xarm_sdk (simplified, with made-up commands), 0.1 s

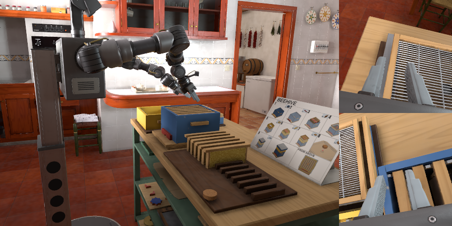R 684 -102 215, 61 -3 -79, -14 -99 -7, 30. L 832 231 173, 80 -11 -59, -13 -99 0, 30. Base. Camera -128 -1323 470, 45 86 -23, 89 -46 1
right.set_servo_cartesian([684.0, -102.3, 215.2, -174.8, -37.1, -11.1])
right.set_gripper_position(235)
left.set_servo_cartesian([832.5, 231.0, 172.8, -179.9, -53.7, -7.8])
left.set_gripper_position(235)
base.move(0.0, 0.0, 0.0)

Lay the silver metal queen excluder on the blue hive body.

right.set_servo_cartesian([718.0, -54.2, 213.4, -172.0, -40.8, -12.8])
left.set_servo_cartesian([857.8, 226.9, 143.3, -180.0, -54.9, -7.6])
base.move(0.1, 0.0, 0.0)
